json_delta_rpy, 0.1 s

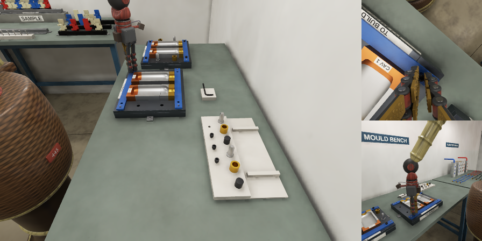R 320 476 72, -1 -1 -100, -75 66 0, 8. Camera 629 -334 481, -7 74 -67, 100 9 -1

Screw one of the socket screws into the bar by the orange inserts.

{"arm": {"position": {"x": -0.3, "y": -0.5, "z": -0.6}, "grip": 0.00}}
